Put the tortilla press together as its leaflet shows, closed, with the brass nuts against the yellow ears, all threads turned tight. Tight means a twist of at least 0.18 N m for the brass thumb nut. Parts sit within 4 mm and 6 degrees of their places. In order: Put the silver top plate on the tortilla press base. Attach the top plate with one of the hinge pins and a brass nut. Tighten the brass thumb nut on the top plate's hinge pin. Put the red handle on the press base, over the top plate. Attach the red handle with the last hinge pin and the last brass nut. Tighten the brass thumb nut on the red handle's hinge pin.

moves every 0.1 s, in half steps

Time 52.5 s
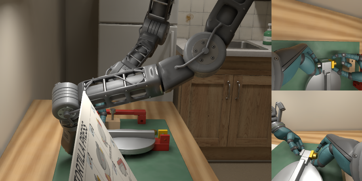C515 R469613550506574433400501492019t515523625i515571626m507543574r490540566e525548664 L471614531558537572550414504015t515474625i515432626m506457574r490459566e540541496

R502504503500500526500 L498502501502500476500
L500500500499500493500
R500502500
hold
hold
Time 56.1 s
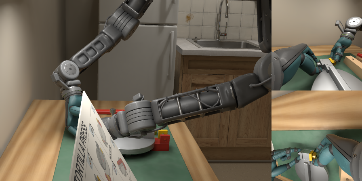C515 R468614550574528438462593498017t514523624i515566625m507545564r489542556e490541650 L472613532483573566599515508012t516473624i515436625m506455563r490457556e588551496

Rt501499500i500505500m500500506r501499505 Lt499502500m500501507r500501505
Rt501501500i500502500m499500506r501499506 Li499499500m500501504r500501506
R501500502501500507500m499500506r500499505 L498500501501500492500m500502505r500501505
R503498500500500526500t500501500m500499504r500499504 L497498502503500475500i500501500m500501504r500501504
R504498502497500545500m500500502 L491498502504500454500
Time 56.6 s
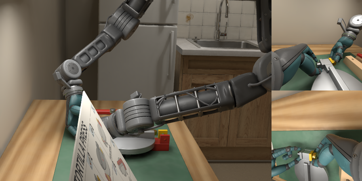C515 R468614550571534439455589498019t515523624i515571625m506543573r490540565e490540653 L472613532489574567599507508015t515475624i515432625m507457571r490459565e586551494

R507494502494500563500m500500501r500500501 L489500499505500435500m500500502
R508492501494500573500m500500501r500500501e530496555 L488502497505500425500m500499502r500500501
R510492500493500572500 L489504496505500425500
R509492495492498567500e578524525 L490504497504500431500
R509494498493500569500e623542508 L492504499506500432500
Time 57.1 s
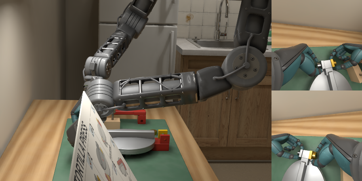C515 R469613550540566436412547493019t515523624i515571625m506543574r490540566e502542664 L471614531534563570584447507016t515475624i515432626m507456574r490460566e564549492

R509496498493502572500e668550488 L494506499506500429500
R508500504496502569500e682542467 L494506499506500432500
R505504506497502561500e662524455 L494506499504500441500
R503506508497502545500 L497504500501502456500
R504506505500502523500 L500502500500502477500
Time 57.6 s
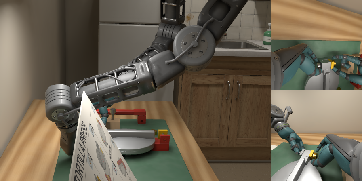C515 R470613550500573432401493492019t515523624i515571625m506543574r490540566e541550657 L470614531561532572543410504016t515475624i515432626m507456574r490460566e534538498

hold
R498502501501500502500
hold
Rt500505500i500496500 Lt500495500i500505500
hold
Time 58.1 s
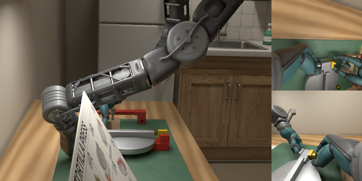C515 R470613550498574433401490492017t515524624i515570625m506543574r490540566e543550656 L471614531562531572540409504014t515474624i515433626m507456574r490460566e533537499

Ri500496500 Lt500495500i500506500
Rt500499500i500496500 Lt500495500i500506500
Rt500499500i500496500 Lt500501500i500506500
Ri500496500 Lt500494498i501507498m500500499r500500499
Ri500495500 L500500500t501486496i502513495m500500497r500500497
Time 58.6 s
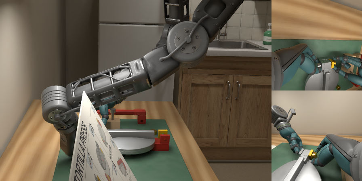C515 R470613550498574433401490492013t515526625i515565625m506543574r490540566e543550656 L471614531562531572541409504008t515471625i515439626m507456574r490460566e533537498

Rt500503500i500498500 Lt502478493i503519492
Rt501511497i501492497m500500499r500500498 Lm500500497r500500497
Rt501518495i502485494m500500497r500500497 Lt502479493i504520493m500500497r500500497
R499500498499500493500t502521494i503481493 L500500500501500507500i504520492m500500497
R496498498502500476500t501519494m500500497r500500497 L500498500497500525500t502481494i503518493m500500497r500500497
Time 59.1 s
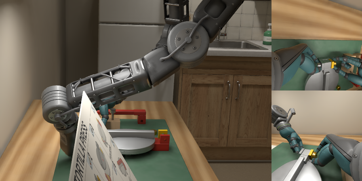C515 R470613550499574433401492492010t515528624i515562625m507543572r490540563e542550656 L471614531562532572542409504006t515468624i517440626m507456569r490459561e534538498

R493498498504500456500m500500497r500500497e385492541 L502494503496500544500t501483494i501517493m500500497
R492502499504500441500t502520494m500500497 L504492502496500559500t501481494i501518493m500500497r500499497
R490502500506500432500m500500497r500500497 L507494502497500568500t502479493i503519492m500500497r500499497
R492504499507498428500e373472503 L508494501497500571500m500500497
R490506500507498428500t503520494m500500497r500501497e402478485 L510494503495500572500m500500497r500499498
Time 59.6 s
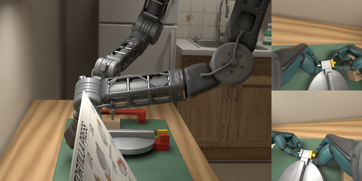C515 R469614550536567436410543494010t514528624i515562625m507544567r490540559e511546663 L471613531537561570582443506006t515469624i516440625m507456565r490458557e561548492

R488506501506500427500e445496462 L511496501495498575500m500499498
R493508498505500422500m500500497r500501498e461506444 L514498502495498578500
R495506496505498425500 L511500501495500575500
R493504498505498438500 L508500501495500565500
R496502498504500456500m500501499r500501499 L506502501496498544500
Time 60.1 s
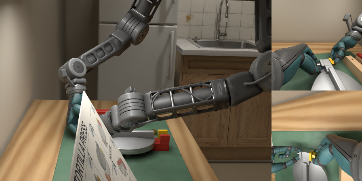C515 R468614550571535438454589497010t514528624i515562625m507544564r490541557e498545650 L472613532490574567600506507006t515469624i516440625m507455563r490458556e586551494

R499502498501500479500 L503504500499498521500
Lt501485495i502515495r500499500
Lt501488496i502512496
Lt501485495i502514495
Rt501511497i501490497 Lt500492498i501508498
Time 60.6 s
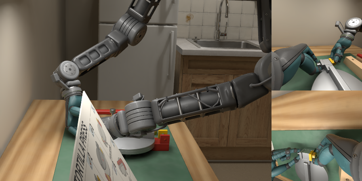C515 R468614550574528439463593498011t515528624i515562625m507545563r490542556e497545647 L472613532483573566598516508007t516469624i515439625m507455563r490457556e588551495

Rt500501500i500499500 Lt500499500i500501500
Rt500498500i500502500 Lt500502500i500498500r500501500
Rt500496500i500504500 Lt500504500i500497500
Rt500496500i500504500 Lt500505500i500494500m500500502r500501502
Lt500505500i500494499m500502504r500501505
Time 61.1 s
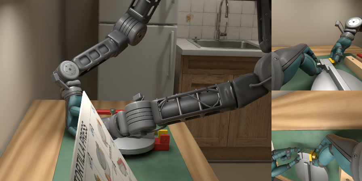C515 R468614550574528439462593498018t514523624i515567625m507545563r490542556e497545647 L472613532483573566598515508014t515474624i515434626m507455564r490458557e588551495

Rt500499500i500503500m500499504r500499504 L500498500t500502500i500496500m500501508r500502506
Rm500499507r500498506 Li500499500r500502506
R503498500499500508500i500502500m500499507r500498507 L500500500501500492500m499500506r500501505
R503496500498500527500m499500506r500499506 L496500501503500472500m499500502
R504496502498500547500i500501500m499500504 L493500501505502451500m500500502r500500502
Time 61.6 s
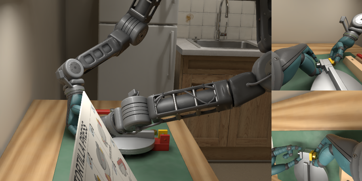C515 R468614550569537438450587497019t514523624i515570625m506543572r490540564e498545650 L472613532493573568600502508016t515475624i515432626m506456572r490460565e586551494

R504494502496500566500 L489500496504500434500m500500502
R508492501493500576500m500500502r500500501 L488502494505498422500r500500501
R510492500492500577500r500500501 L489504499506498419500
R510492500491500576500e595518525 L489504499505500422500
R510494500492500575500 L492506499505502425500
